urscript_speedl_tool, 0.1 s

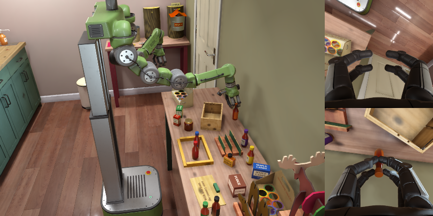R 409 900 1480, 22 97 6, -29 0 96, 0, tips 19 -7 144, 18 6 143, -18 16 146, -18 -17 146. L -58 847 2038, 0 100 0, -53 0 85, 26, tips 19 21 131, 18 -21 130, -18 -22 130, -18 22 131. Base. Camera 1879, -2 52 85, 100 4 0

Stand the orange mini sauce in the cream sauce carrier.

speedl(in_tool([0.046, 0.128, -0.211, 0.00, 0.00, 0.00]), a=5) # right
rq_move(255) # right
set_thumb([0.000, -0.040, 0.014]) # right
set_index([0.000, 0.044, 0.019]) # right
set_middle([0.000, 0.045, 0.021]) # right
set_ring([0.000, -0.047, 0.018]) # right
speedl(in_tool([0.000, -0.003, -0.001, 0.00, 0.00, 0.00]), a=5) # left
rq_move(201) # left
set_thumb([0.000, 0.000, 0.000]) # left
set_index([0.000, 0.000, 0.000]) # left
set_middle([0.000, 0.000, 0.000]) # left
set_ring([0.000, 0.000, 0.000]) # left
set_base([0.000, 0.000, 0.00])
